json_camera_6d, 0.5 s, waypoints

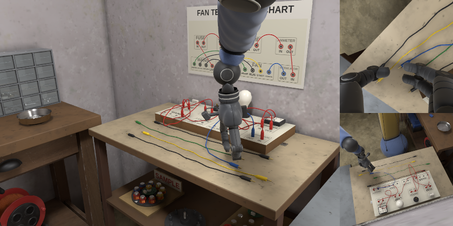R 201 127 938, 15 93 34, 1 -34 94, 28, tips 0 -26 159, 15 24 160, -15 25 160. Base. Camera 496, -4 -95 -32
{"arm": {"position": [0.201, 0.127, 0.938], "rotation": [-0.989, 0.135, 0.055, 0.005, -0.344, 0.939], "gripper": 0.028, "thumb": [0.000, -0.026, 0.159], "index": [0.015, 0.024, 0.160], "middle": [-0.015, 0.025, 0.160]}, "base": [0.000, 0.000, 0.000]}

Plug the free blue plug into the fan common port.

{"arm": {"position": [0.203, 0.127, 0.966], "rotation": [-0.822, -0.083, 0.563, 0.553, -0.354, 0.754], "gripper": 0.028, "thumb": [0.000, -0.026, 0.159], "index": [0.015, 0.024, 0.160], "middle": [-0.015, 0.025, 0.160]}, "base": [0.000, 0.000, -0.001]}
